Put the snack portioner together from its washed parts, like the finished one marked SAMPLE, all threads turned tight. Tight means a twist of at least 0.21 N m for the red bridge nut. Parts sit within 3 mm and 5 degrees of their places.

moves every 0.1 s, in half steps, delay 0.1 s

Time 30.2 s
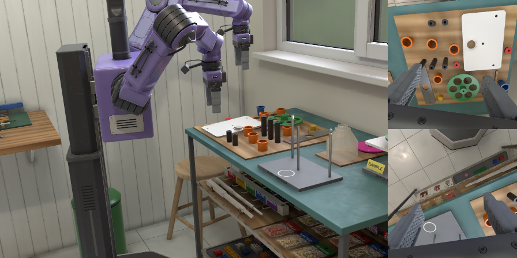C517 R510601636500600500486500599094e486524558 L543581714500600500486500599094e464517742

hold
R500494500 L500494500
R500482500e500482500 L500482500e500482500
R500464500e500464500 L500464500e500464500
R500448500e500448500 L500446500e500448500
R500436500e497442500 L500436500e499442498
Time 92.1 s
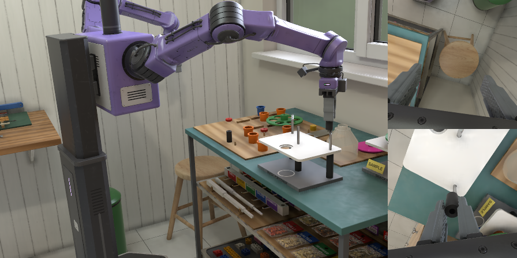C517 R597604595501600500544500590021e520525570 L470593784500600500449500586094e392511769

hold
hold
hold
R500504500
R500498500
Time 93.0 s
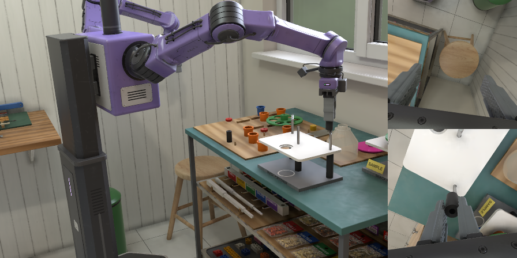C517 R597604595500600500544500590021e520524570 L471593784500600500449500586094e392511769

hold
hold
R500504500
R499508498
R499510498
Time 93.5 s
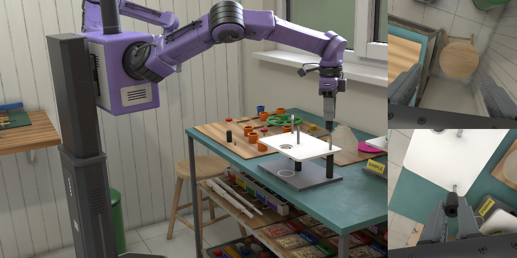C517 R597604595500600500544500590021e520524571 L471593784500600500449500586094e392511769

R499512498
hold
hold
R499512498500500503500
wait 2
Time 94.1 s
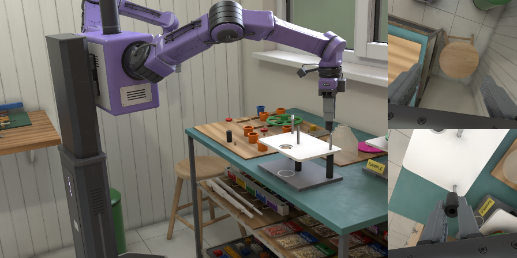C517 R597604595501600500544500590021e520524571 L470593784500600500449500586094e392511770

R499504498
R499498498
R499496498
hold
R500496500
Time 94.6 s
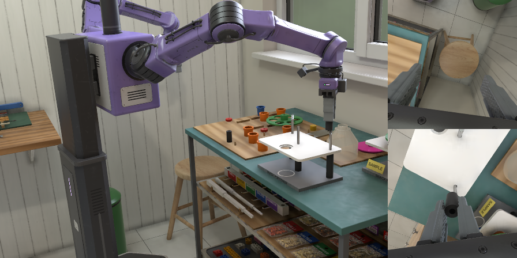C517 R597604595500600500544500590021e520524571 L471593784500600500449500586094e392511769

hold
hold
hold
R507500503
R512500506e509510506
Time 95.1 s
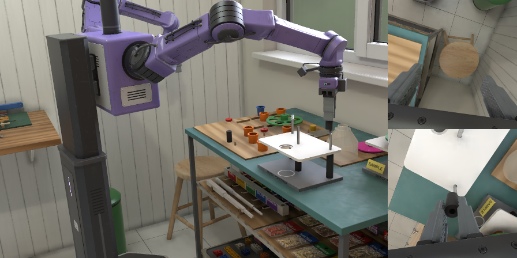C517 R597604595500600500544500590021e520524571 L471593784500600500449500586094e392511769

R512506506e510512507
R507514503
hold
hold
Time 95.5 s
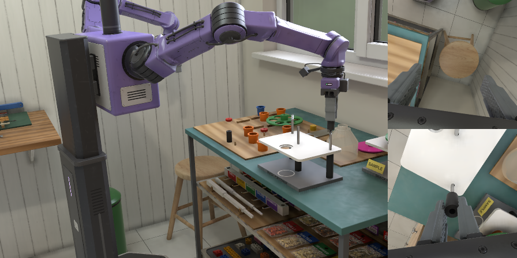C517 R599605596500600500544500590021e522526572 L471593784500600500449500586094e392511769

hold
hold
hold
R500526500
R500550500
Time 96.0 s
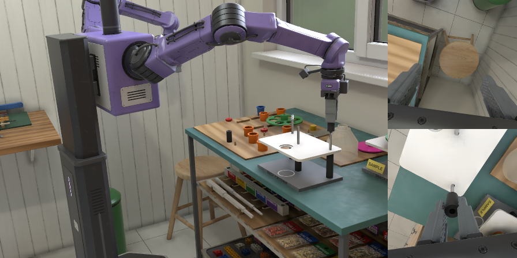C517 R599606596500600500544500590021e522526572 L471593784500600500449500586094e392511769

R500572500
R500576500
R500562500
R500544500500500500511
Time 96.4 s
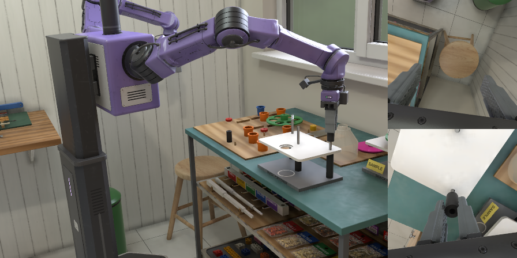C517 R599617596500600500544500590021e525530574 L471593784500600500449500586094e392511769

R500524500
hold
hold
hold
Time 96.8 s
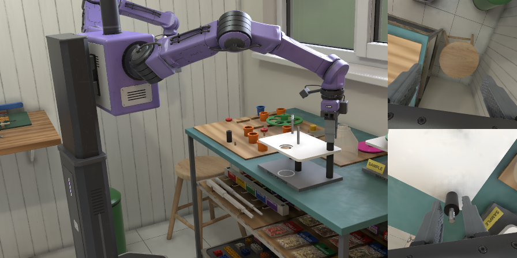C517 R599621596500600500544500590032e525531574 L471593784500600500449500586094e392511769

hold
R500474500
R496448505500498500506e485482486
R483426525500494500500
R466424549500488500500
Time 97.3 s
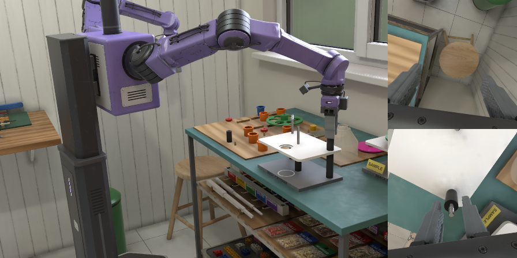C517 R598615597500600500543500590032e524529573 L471593784500600500449500586094e392511769

R446446579500482500500
R431472599500476500500e482460503
R423492612500474500500e488468511
R421500616500472500500e494470519
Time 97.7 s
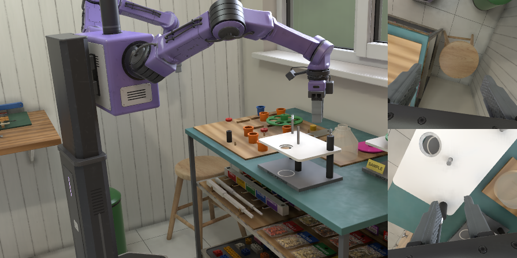C517 R588608612501600500532500595038e520521573 L471593784500600500449500586094e392511770

R421502616501472502500e499472530
R420502617501472502500e503472538
R420510617501474502500e508476549
R420518617501474502500e511482553
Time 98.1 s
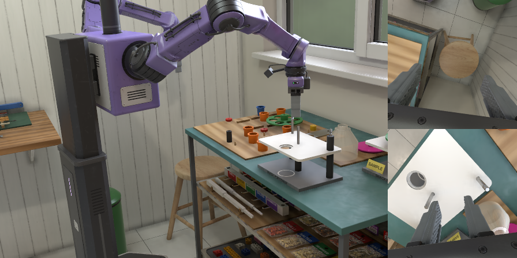C517 R574608631500600500516500599038e520517579 L471593784500600500449500586094e392511770

R423530615501472502500e517488562
R423540612501472502500e520496569
R425546611501472502500e523500577
R425550611503474500500e523506582
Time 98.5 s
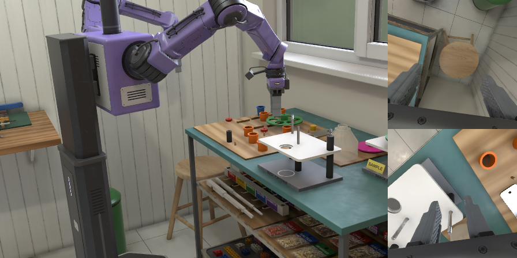C517 R560615653500600499498501600038e523515590 L471593784500600500449500586094e392511769

R425552611502474499500e520510589
R425554611503474500500e518516596
R425552611501474502500e514520601
R425552611501474502500e511524603
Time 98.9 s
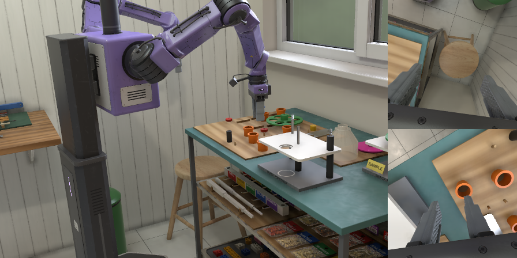C517 R549623669500600499485501599038e526517606 L471593784500600500449500586094e392511769

R425552611503474500500e505530605
R425552611503474500500e499536604
R427552610502474499500e493540604
R429550606502474499500e489544601
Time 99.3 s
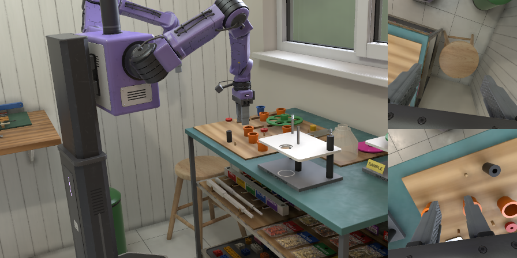C517 R536632687500600499470501595038e526522624 L471593784500600500449500586094e392511769

R438542592502478499500e488542585
R451532572503484500500e487534564
R471520546501490502500
hold
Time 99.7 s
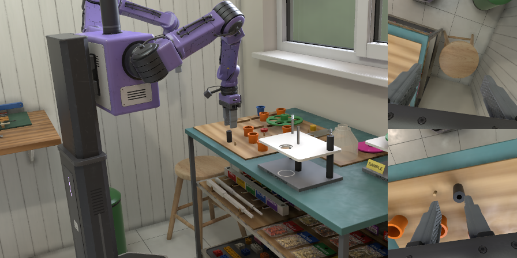C517 R527638701500600499460501591038e524528637 L471593784500600500449500586094e392511769

hold
hold
hold
hold
R500516500
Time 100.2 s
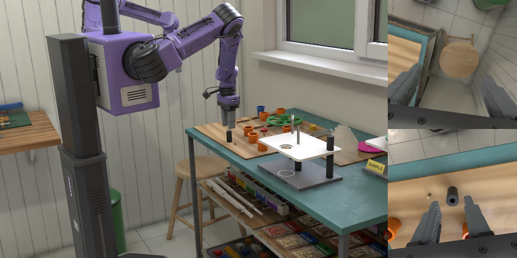C517 R526638701500600500459500591038e524529637 L471593784500600500449500586094e392511769

R499530498
R499542498502500499500
R499542498
R499530498
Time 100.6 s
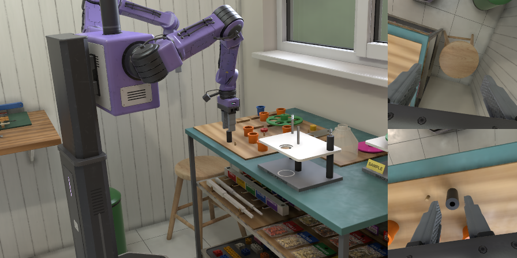C517 R526643701500600500459500591038e524532639 L471593784500600500449500586094e392511769

hold
hold
R500502500500500500462
hold
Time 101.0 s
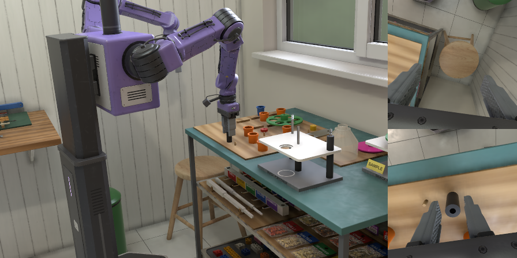C517 R526646701500600500459500591038e524533640 L471593784500600500449500586094e392511769

hold
hold
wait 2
R500474500
R505446494e503468473
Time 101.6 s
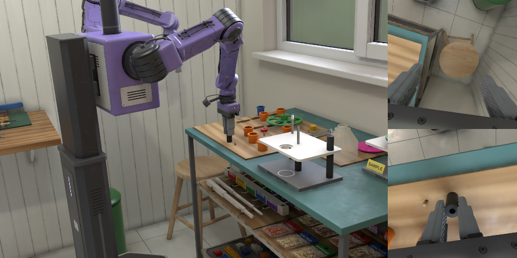C517 R526645701500600500459500591021e524532640 L471593784500600500449500586094e392511769

R526418474500498500500e509452447
R547410449500496500500e514448421
R565412426500494500500e517452401
R577420415498492501500
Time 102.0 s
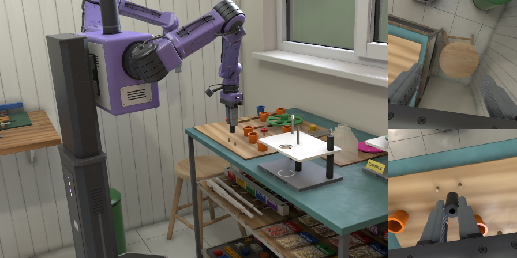C517 R533631694501600501458499591021e526524628 L471593784500600500449500586094e392511770

R582424409498492501500
R585428406498492501500
R585428406500492500500e501482393
R585428406500492500500e499490397
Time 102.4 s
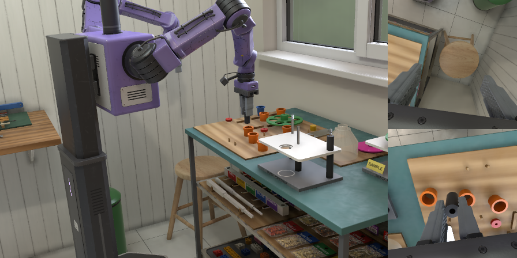C517 R547618679500600501453499588021e527519610 L471593784500600500449500586094e392511770

R584428405497492500500e494494403
R586428403497492500500e491496413
R585428406497492500500e487500421
R587430405499492498500e487504428
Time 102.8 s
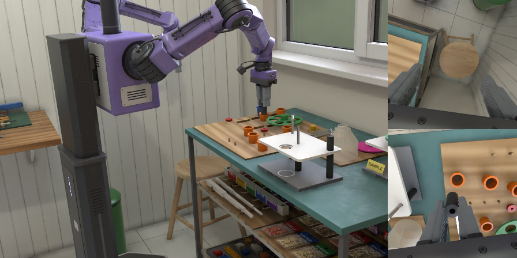C517 R561606664500600501449499586021e526518594 L471593784500600500449500586094e392511770

R589446401498492501500e491512437
R589464401498492501500e496520446
R578490414
R561508434499496498500
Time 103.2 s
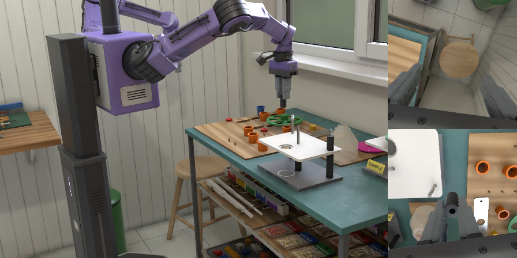C517 R575599648500600501445499584021e525521584 L471593783500600500449500586094e392511770

R537514459
R518508480499498498500
hold
hold
